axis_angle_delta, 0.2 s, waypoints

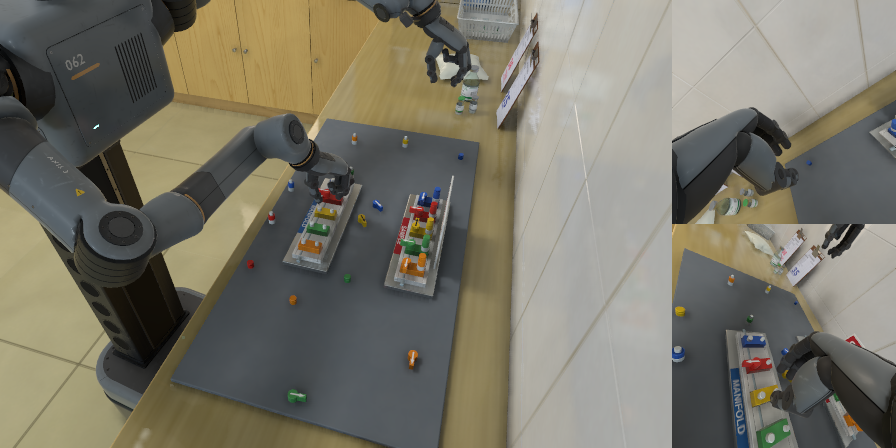R 452 169 94, -1 -1 -100, 59 81 -1, 27, tips 17 26 123, 26 69 124, 6 70 124, -13 40 67. L 607 501 251, 0 0 -100, -98 -21 0, 30, tips 17 -24 123, 26 -70 125, 6 -70 125, -13 -40 67. Base. Camera 786 -546 755, -29 66 -69, 92 40 0

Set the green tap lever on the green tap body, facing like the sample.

right position: 1.1 -3.5 0.1; rotation: -0.02 -0.01 -1.00 22.0; gripper: 2.9; thumb: 0.0 -0.1 0.0; index: 0.0 0.0 0.0; middle: 0.0 0.0 0.0; ring: 0.0 0.0 0.1
left position: 0.1 0.1 -0.1; gripper: 3.0; thumb: 0.0 0.0 0.0; index: 0.0 0.0 0.0; middle: 0.0 0.0 0.0; ring: 0.0 0.0 0.0
base: 0.0 0.0 0.0
